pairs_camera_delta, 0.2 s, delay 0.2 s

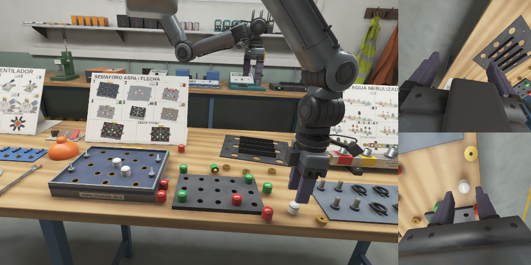R 245 146 533, -5 92 38, -5 38 -92, 41. L 249 -273 1030, -4 92 38, 30 37 -88, 94. Base. Camera 399, 4 -92 -38

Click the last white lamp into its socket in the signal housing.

R: position x=-1 y=+4 z=+2 rotation rx=-0.2 ry=+0.0 rz=-0.1 | L: position x=+0 y=+0 z=+0 | base forward=+0 left=+0 turn_left=+0.0
